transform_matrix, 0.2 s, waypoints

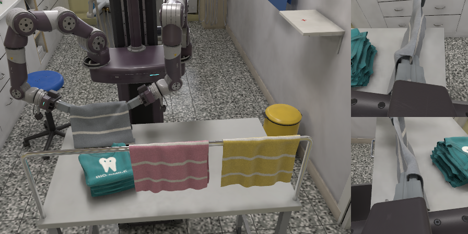R 310 -276 943, 23 90 -36, 94 -12 31, 2. L 314 -61 942, 17 -91 -38, -95 -5 -30, 3. Base. Camera 1500 10 1696, -82 9 -57, 12 99 -1
right matrix: -0.233 0.944 0.234 0.310 0.416 -0.121 0.901 -0.276 0.879 0.307 -0.365 0.943; gripper: 0.002
left matrix: -0.257 -0.951 0.169 0.314 -0.412 -0.050 -0.910 -0.061 0.874 -0.304 -0.379 0.942; gripper: 0.003
base: 0.000 0.000 0.000

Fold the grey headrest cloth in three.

right matrix: -0.128 0.962 0.240 0.302 0.368 -0.179 0.912 -0.279 0.921 0.206 -0.331 0.979; gripper: 0.000
left matrix: -0.145 -0.974 0.172 0.305 -0.359 -0.110 -0.927 -0.059 0.922 -0.197 -0.334 0.977; gripper: 0.000
